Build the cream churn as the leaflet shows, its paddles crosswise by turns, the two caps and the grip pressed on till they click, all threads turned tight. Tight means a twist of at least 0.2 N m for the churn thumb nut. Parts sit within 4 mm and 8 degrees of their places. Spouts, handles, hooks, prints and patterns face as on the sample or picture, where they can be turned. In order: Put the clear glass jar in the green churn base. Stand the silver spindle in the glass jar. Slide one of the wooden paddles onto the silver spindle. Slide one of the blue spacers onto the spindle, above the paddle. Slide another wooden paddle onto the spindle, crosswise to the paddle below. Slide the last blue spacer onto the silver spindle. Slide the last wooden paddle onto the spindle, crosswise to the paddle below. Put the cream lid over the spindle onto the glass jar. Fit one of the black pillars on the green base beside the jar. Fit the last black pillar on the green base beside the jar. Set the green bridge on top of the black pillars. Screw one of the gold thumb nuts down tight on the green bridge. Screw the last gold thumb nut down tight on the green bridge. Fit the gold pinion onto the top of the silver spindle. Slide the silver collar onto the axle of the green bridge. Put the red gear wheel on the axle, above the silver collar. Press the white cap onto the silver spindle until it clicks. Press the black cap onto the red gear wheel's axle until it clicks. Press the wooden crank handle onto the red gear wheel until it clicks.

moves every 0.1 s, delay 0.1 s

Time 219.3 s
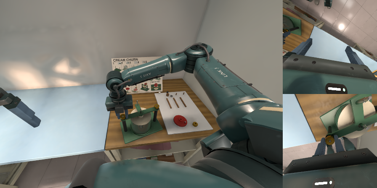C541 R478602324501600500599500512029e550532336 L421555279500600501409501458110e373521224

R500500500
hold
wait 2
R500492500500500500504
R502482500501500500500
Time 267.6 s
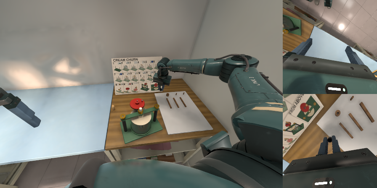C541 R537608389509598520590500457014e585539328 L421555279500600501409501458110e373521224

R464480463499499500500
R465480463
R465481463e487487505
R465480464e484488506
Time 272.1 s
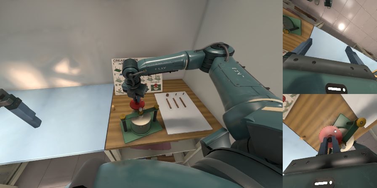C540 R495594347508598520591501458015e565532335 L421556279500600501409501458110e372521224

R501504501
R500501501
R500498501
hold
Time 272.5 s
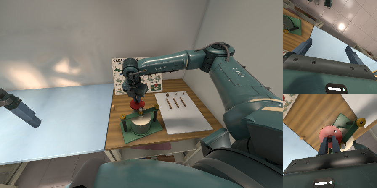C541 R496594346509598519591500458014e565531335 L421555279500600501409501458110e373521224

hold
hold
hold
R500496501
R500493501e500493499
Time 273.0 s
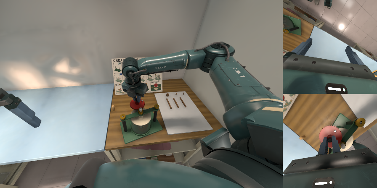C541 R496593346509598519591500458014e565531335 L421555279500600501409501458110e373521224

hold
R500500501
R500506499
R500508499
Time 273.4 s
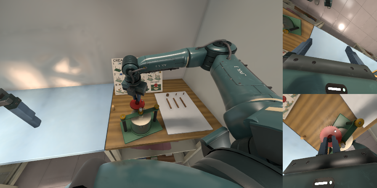C541 R496592346509598519591500458014e565529334 L421555279500600501409501458110e373521224

R500509500
hold
hold
hold
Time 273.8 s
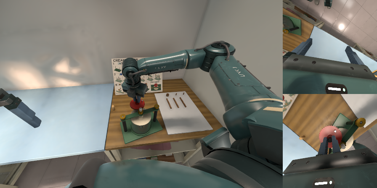C541 R496594346509598519591500458014e565530335 L421556279500600501409501458110e373521224

R500501501500500500510
R500501501500500500508
hold
hold
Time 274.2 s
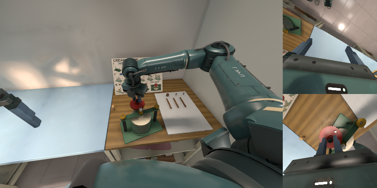C541 R496594346509598519591500458022e565531334 L421555279500600501409501458110e373521224

R500496499
R500490500
R500488500497500501500
R500491499492500504500
R500496498488500505500
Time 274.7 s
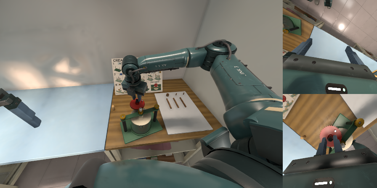C541 R496591346508598519591500458022e565529334 L421555279500600501409501458110e373521224

R499500499487500506500
R499501499490500504500
R500501499495500502500
R500500499
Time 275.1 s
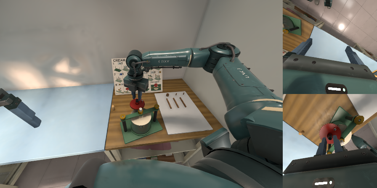C541 R495590346501600503591500458022e569532334 L421555279500600501409501458110e373521224

hold
hold
R500500500500500500478
hold
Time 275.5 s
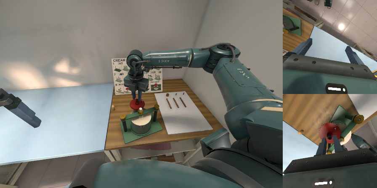C541 R495590345500600500591500458022e569532334 L421555279500600501409501458110e373521224

hold
hold
hold
hold
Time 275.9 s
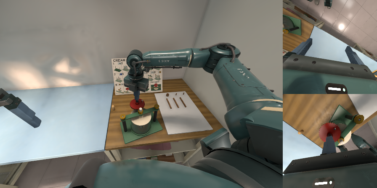C541 R495590345500600500591500458000e569532334 L421556279500600501409501458110e373521224

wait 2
R500501500
R500504500
R500506500
R500507500
R500508500
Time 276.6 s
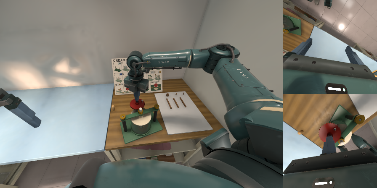C541 R495591345500600500591500458000e569532334 L421555279500600501409501458110e373521224

R500511500
R500514500
R500517500
hold
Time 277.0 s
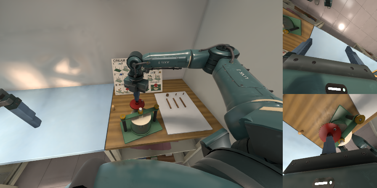C541 R495591346500600501591501458000e569533335 L421556279500600501409501458110e372521224

R500518500
hold
R500517501
hold
R500514501
R500509501
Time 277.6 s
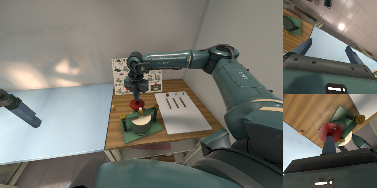C540 R495591346500600501591501458000e569533335 L421556279500600501409501458110e372521225

R500503501
R500498500
R500495500
hold
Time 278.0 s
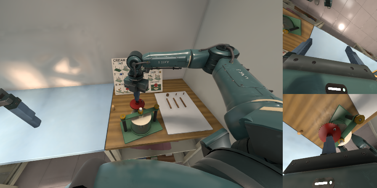C541 R496591345501600500591500458000e569533334 L421555279500600501409501458110e373521224

hold
hold
hold
R500500500500500500523
hold
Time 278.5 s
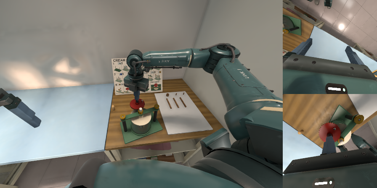C541 R496590345500600500591500458000e569532334 L421555279500600501409501458110e373521224

hold
hold
hold
hold
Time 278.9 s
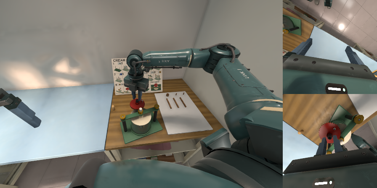C541 R496590345500600500591500458023e569532334 L421555279500600501409501458110e373521224

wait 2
R500501501502500499500
R500500501507500497500
R500501501511500495500
R500502502514500494500
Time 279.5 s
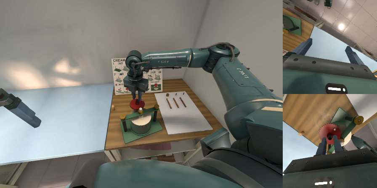C541 R496590346503600506591500458023e568532334 L421555279500600501409501458110e373521224

R501505502512500495500
R501510501
R500511500
R500507500
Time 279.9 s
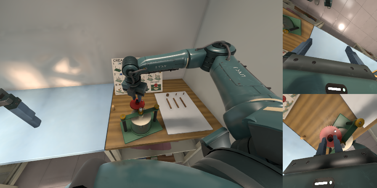C541 R496593346509598519591500458023e565530334 L421555279500600501409501458110e373521224

hold
hold
R500500500500500500477
hold
hold
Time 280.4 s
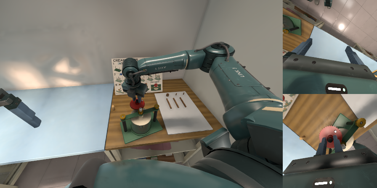C541 R496594346509598519591500458019e565531335 L421555279500600501409501458110e373521224

hold
R500500500
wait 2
R500499500
R500498500
Re499494499
hold
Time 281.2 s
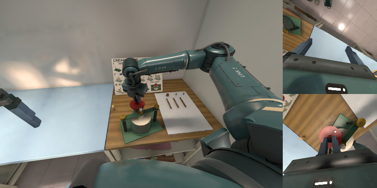C541 R496594346509598519591500458014e565531334 L421556279500600501409501458110e373521224

hold
hold
R500498500500500500510
R500498500500500500509
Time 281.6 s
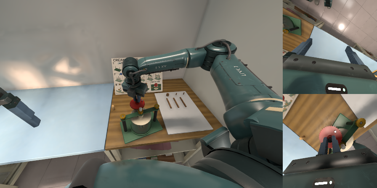C541 R496593346509598519591500458014e565529334 L421555279500600501409501458110e373521224

hold
hold
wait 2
R500493500500500500514
R497486501
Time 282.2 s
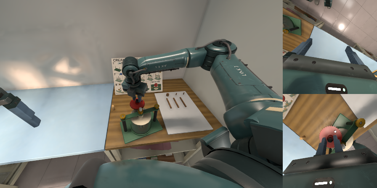C541 R496593346509598519591500458023e565529334 L421555279500600501409501458110e373521224

R487483506500498500500
R475487511500496499500
R465501516500495499500
R460515518500494500500
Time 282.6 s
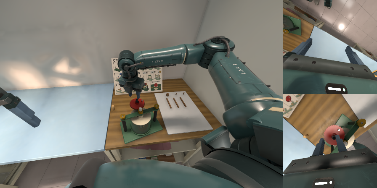C541 R492587348508598519592500460037e560527335 L421555279500600501409501458110e372521224

R458523520500493500500
R458524520500493500500
R458525520501493500500
R458525520501494501500
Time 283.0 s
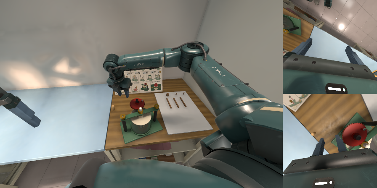C541 R474594356507598519595499469037e543532336 L421555279500600501409501458110e373521224

R459525519501494501500
R462526518500494501500
R469529514500495500500
R476532511501496500500
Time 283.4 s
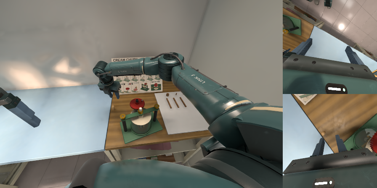C541 R457604364505598520597499477037e525540332 L421555279500600501409501458110e373521224

R484533508
R492532505
R497527503501499501500
R499520501
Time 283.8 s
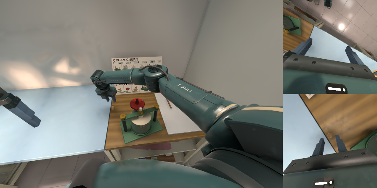C541 R450617368505598520598499480037e515548327 L421555279500600501409501458110e373521224

R500511500
R500504500500500500500
R500500500
hold
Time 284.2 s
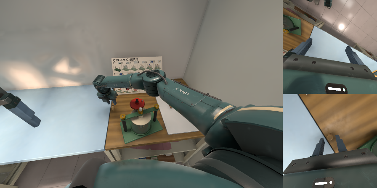C541 R450623368504598521598500481037e514551326 L421555279500600501409501458110e373521224

hold
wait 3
R500508500
R499515500
R499520500
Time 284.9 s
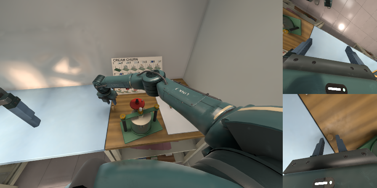C541 R450623368504598521598500481037e513552326 L421555279500600501409501458110e373521224

R499520500
R500519500
R500516500
R500510500
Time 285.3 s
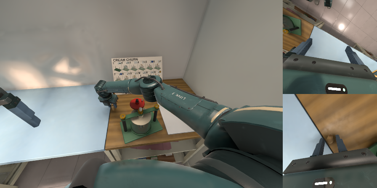C541 R450632368504598521598500481037e511557323 L421555279500600501409501458110e373521224

hold
hold
hold
R500500500499500500463
hold
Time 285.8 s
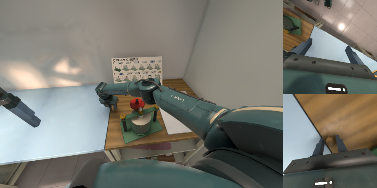C541 R450634368504598521598500481037e510558322 L421555279500600501409501458110e373521224

R500500500500500500500
hold
hold
R500500500
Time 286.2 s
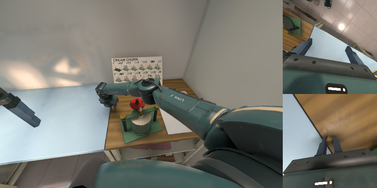C541 R450634368504598520598500481021e510559322 L421555279500600501409501458110e373521224

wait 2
R500492500
R501482500
R503468500500501500500
R507458498499502500500
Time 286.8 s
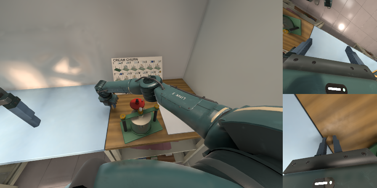C541 R450630368504598520598500481020e511556324 L421555279500600501409501458110e373521224

R515453494499505500500
R525454489500507500500
R534459485500510499500
R539464483499512499500
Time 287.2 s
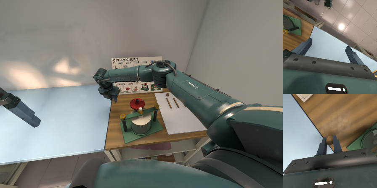C541 R456613366505598520597500475020e522545331 L421555279500600501409501458110e373521224

R541466482499512500500e544473510
R542467482499512500500
R543467481499513499500
R542467481499513499500
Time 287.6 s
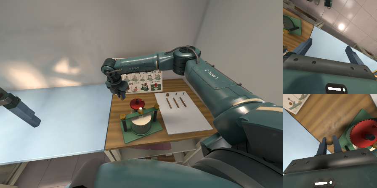C541 R474597357508598519591500458020e540534335 L421555279500600501409501458110e373521224

R542467482500513499500
R541469482500512500500
R539480483499512500500
R534493485499511499500
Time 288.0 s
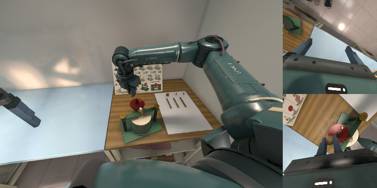C541 R491584350511598517582501443020e557527335 L421555279500600501409501458110e373521224

R522507490499507499500
R510515496
R502513499
hold
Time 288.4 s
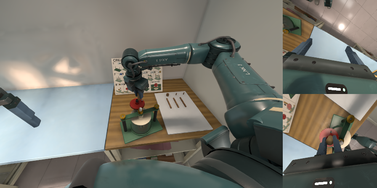C541 R499586346514598515577499436020e566527334 L421555279500600501409501458110e373521224

hold
hold
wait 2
R504506504
R509509506
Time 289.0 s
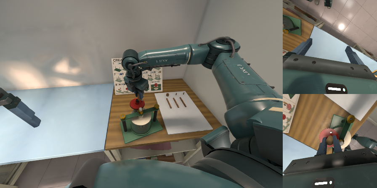C541 R499587346514598516577500436020e566527334 L421555279500600501409501458110e373521224

R511510507
R508510504
R506513502
R501512501
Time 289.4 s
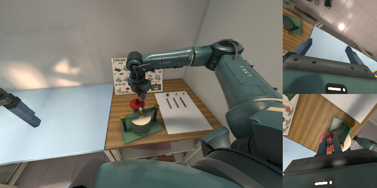C541 R503590348514598515577499436020e569529333 L421555279500600501409501458110e373521224

R499512500
R500512500
R500510500
hold
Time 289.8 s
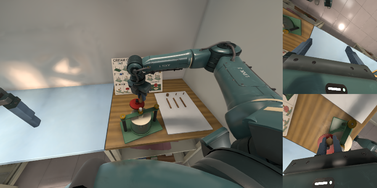C541 R503593349513598516577500436020e569531334 L421555279500600501409501458110e372521224

hold
R499503500
R499496500
R499490500
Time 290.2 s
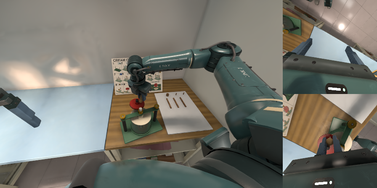C541 R503592349514598516577499436020e569531334 L421555279500600501409501458110e373521224

R499485500
R500489500
R500495500
hold
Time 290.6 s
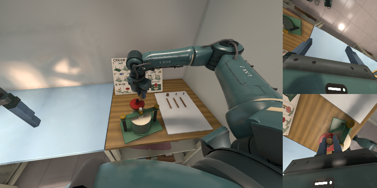C541 R503588349514598515577499436020e569529333 L421555279500600501409501458110e373521224

hold
hold
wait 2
R500501501504500497500e494495501
R501501502507500495500
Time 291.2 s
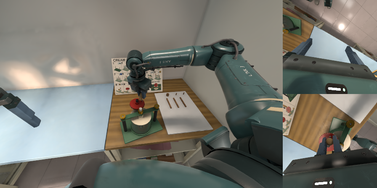C541 R503588349514598516577499436020e569529333 L421555279500600501409501458110e373521224

R501501502510500493500
R502502502511500491500
R502501502512500490500
R502501502512500491500
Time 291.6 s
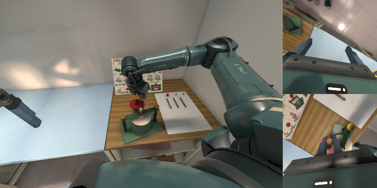C541 R503589349523593528577500436020e564527334 L421556279500600501409501458110e373521224

R501501502511500492500
R501500501508500493500
R500500501505500496500
hold
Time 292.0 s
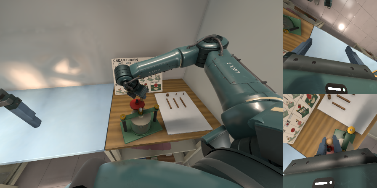C541 R504589350535584542577500436020e557526335 L421556279500600501409501458110e373521224

hold
hold
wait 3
R501502500
R501504500
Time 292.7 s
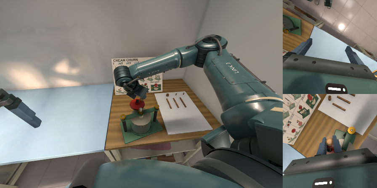C541 R504590350535584542577501436020e557526335 L421556279500600501409501458110e373521224

R500505500
R500505500
hold
hold
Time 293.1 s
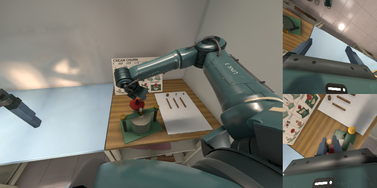C541 R504591350535583543577500436020e556527335 L421556279500600501409501458110e373521224

hold
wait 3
R498504499
R498506499
hold
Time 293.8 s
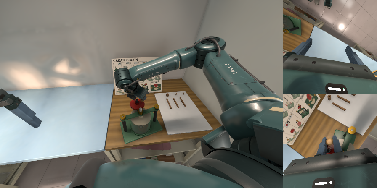C541 R504592350535583543577500436020e556527335 L421556279500600501409501458110e372521224

hold
hold
R500503500
R500505500
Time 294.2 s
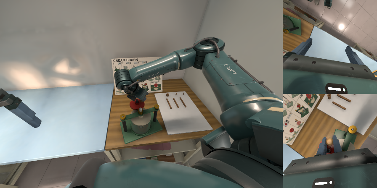C541 R504593350535583543577500436020e556528335 L421556279500600501409501458110e373521224

hold
hold
hold
R500500500500500500510
R500500500500500500508
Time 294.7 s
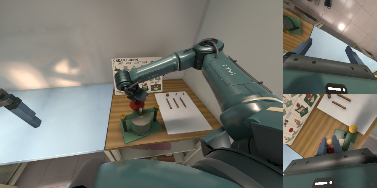C541 R504594350535583542577500436020e556528335 L421556279500600501409501458110e373521224

hold
hold
R500497500
R499490500
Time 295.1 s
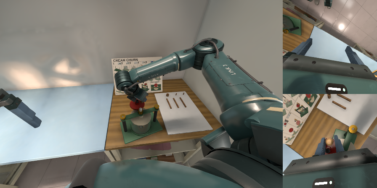C541 R504594350535583542577500436028e556528335 L421556279500600501409501458110e373521224

R499482500
R500477500e503486497
R500481499494500504500e513490497
R498491498484500512500e525500497
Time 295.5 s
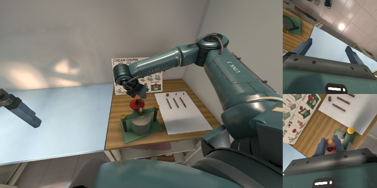C541 R504586350534584542577501436028e557525335 L421556279500600501409501458110e373521224

R497499497477500518500e534510497
R497503496474500521500
R497503496477500519500
R497501497483500514500
